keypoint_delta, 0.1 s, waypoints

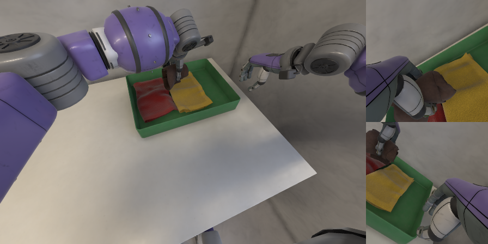R 230 307 377, -6 98 16, -37 -17 91, 32, tips 15 23 124, 21 70 125, 4 71 125, -13 71 122. L -32 336 462, 0 100 1, 46 0 -89, 24, tips 15 -26 124, 21 -65 125, 4 -66 125, -13 -61 122. Base. Head -12 56. Camera 485, 0 83 56, 100 0 0

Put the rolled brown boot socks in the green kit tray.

R500500500498499504501501496t501500500i500500500m500499499r500500500 L500500500497500503501500495t500499500i500501500m500499500r500500500 B500490487 E497499
